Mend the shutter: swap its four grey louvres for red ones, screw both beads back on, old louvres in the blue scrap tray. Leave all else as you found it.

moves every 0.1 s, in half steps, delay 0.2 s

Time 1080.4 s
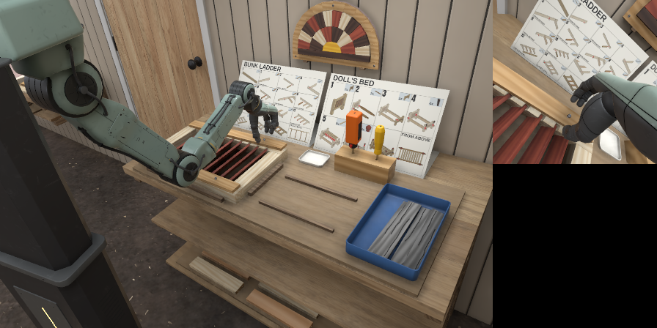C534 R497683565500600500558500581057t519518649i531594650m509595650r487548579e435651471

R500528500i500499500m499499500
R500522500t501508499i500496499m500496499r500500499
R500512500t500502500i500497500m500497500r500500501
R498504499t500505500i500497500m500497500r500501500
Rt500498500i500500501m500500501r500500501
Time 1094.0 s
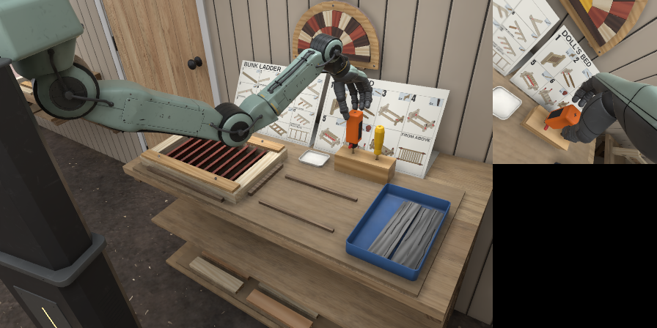C534 R571645524512598486561504579061t519516649i527596650m505596650r484597646e479618468

R502492496507502505500
hold
R500500500
R500504500t500503500i500498500m500498500r500498500
R504518502498502499500t500502500i500500501m500499500r500495500
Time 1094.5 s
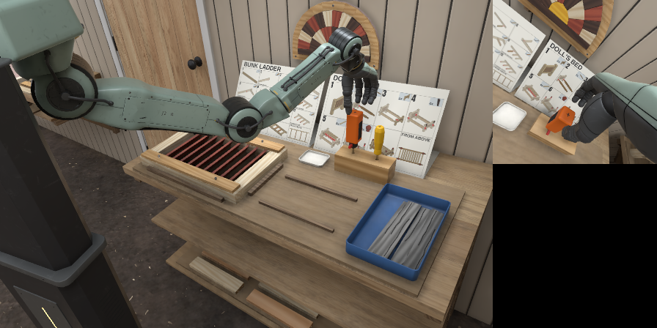C534 R573640522500600500562500578061t519516649i527596650m505596650r484597646e484613463

R505536504496504498500t501511499i500495500m501497500
R504554506t500501500i500499500m500499500r500499500
R500564504t500501500i500498500m500499500r500499500
R500566500i500499500m500498500
R500562500500500500500t500499500
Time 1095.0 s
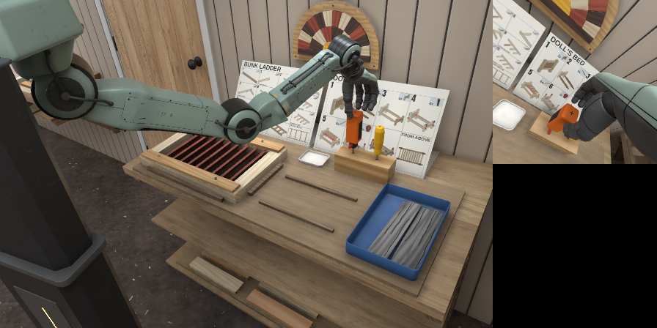C534 R574647523500600498564501577051t520523648i527593650m505594650r484593646e483615464

R498552499
R498538499
R500520500
hold
hold
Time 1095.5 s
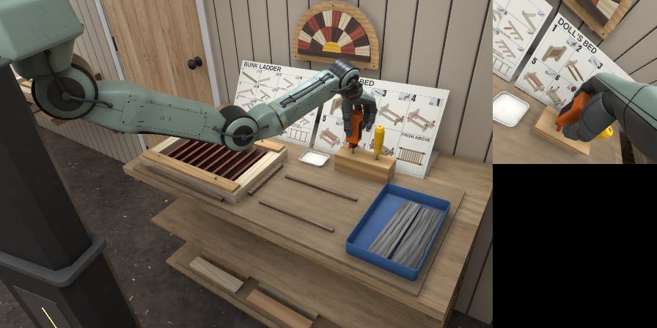C534 R574663523500600498564502577053t520520649i527592650m505592650r484592646e481619463

Rt500501500i500498500m500498500r500498500
Rt500505500i500495500m500495500r500495500
Ri500495500m500495500r500495500
Rt500504500i500495500m500495500r500495500
Rt500504500i500495500m500495500r500494500
